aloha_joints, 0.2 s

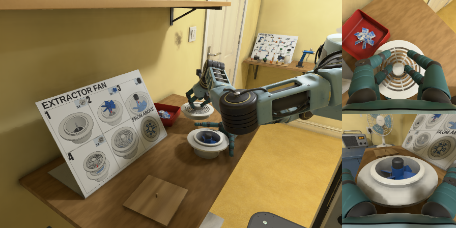R joints 8 0 -51 88 -114 18 -151, 405 223 44, 38 92 -11, 92 -39 1, 112, tips 18 -95 112, 19 95 113, -19 95 113, -19 -95 113. L joints 66 42 -72 107 -118 64 -69, 543 68 112, 42 -38 -83, -67 -74 0, 32, tips 19 24 131, 19 -24 131, -19 -21 131, -19 19 131. Torso joints 724. Base. Camera 162 936 520, 45 -77 -45, -85 -52 2
[1.160, 0.741, -1.264, 1.860, -2.058, 1.109, -1.206, 0.28, 0.019, 0.024, 0.131, 0.019, -0.024, 0.131, -0.019, -0.021, 0.131, -0.019, 0.019, 0.131, 0.140, 0.007, -0.897, 1.535, -1.983, 0.319, -2.632, 1.00, 0.018, -0.095, 0.112, 0.019, 0.095, 0.113, -0.019, 0.095, 0.113, -0.019, -0.095, 0.113, 0.724, 0.000, 0.000, 0.000]

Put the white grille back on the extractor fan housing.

[1.178, 0.933, -1.193, 1.967, -1.919, 1.131, -1.296, 0.28, 0.019, 0.024, 0.131, 0.019, -0.024, 0.131, -0.019, -0.004, 0.125, -0.019, 0.000, 0.122, 0.139, 0.006, -0.896, 1.536, -1.987, 0.319, -2.630, 1.00, 0.019, -0.095, 0.112, 0.019, 0.094, 0.113, -0.019, 0.096, 0.112, -0.019, -0.095, 0.113, 0.724, 0.000, 0.000, 0.000]
